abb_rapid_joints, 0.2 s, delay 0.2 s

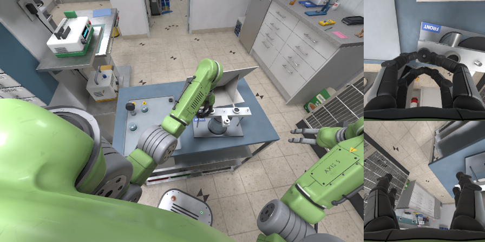R joints 20 -26 86 76 124 143 14, 493 -351 280, 41 -15 -90, 3 99 -15, 126, tips 18 -74 147, 18 74 147, -18 74 147, -18 -74 147. L joints -12 -8 88 33 120 149 -104, 517 101 189, 0 0 -100, 56 -83 0, 20, tips 18 17 145, 18 -19 145, -18 -4 144, -18 4 145. Torso joints 780. Base. Head 23 57. Camera 98 26 763, 50 21 -84, 39 -92 0
T_ROB_R: MoveAbsJ [20.5,-25.6,85.7,76.1,124.1,142.8,13.5], vmax, fine, tool0;
T_ROB_R: g_MoveTo 126.1;
T_ROB_R: Set_thumb [18.4,-73.9,146.7];
T_ROB_R: Set_index [18.4,73.7,146.7];
T_ROB_R: Set_middle [-18.4,73.7,146.7];
T_ROB_R: Set_ring [-18.4,-73.7,146.7];
T_ROB_L: MoveAbsJ [-12.4,-7.6,87.5,33.2,119.5,148.5,-104.2], vmax, fine, tool0;
T_ROB_L: g_MoveTo 20.0;
T_ROB_L: Set_thumb [18.3,17.2,145.0];
T_ROB_L: Set_index [18.4,-18.8,145.1];
T_ROB_L: Set_middle [-18.4,-4.2,144.2];
T_ROB_L: Set_ring [-18.4,4.2,144.6];
Set_torso [780.1];
Set_base [0.0,0.0,0.0];
Set_head [23.2,57.2];

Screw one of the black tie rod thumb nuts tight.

T_ROB_R: MoveAbsJ [20.5,-25.6,85.7,76.2,124.0,142.7,13.5], vmax, fine, tool0;
T_ROB_R: Set_thumb [18.4,-73.8,146.7];
T_ROB_R: Set_ring [-18.4,-73.6,146.7];
T_ROB_L: MoveAbsJ [-12.1,-8.2,89.5,31.1,120.2,147.6,-111.2], vmax, fine, tool0;
T_ROB_L: g_MoveTo 5.3;
T_ROB_L: Set_thumb [18.3,-26.9,111.9];
T_ROB_L: Set_index [18.4,38.4,93.4];
T_ROB_L: Set_middle [-18.4,46.4,87.0];
T_ROB_L: Set_ring [-18.4,-46.7,86.1];
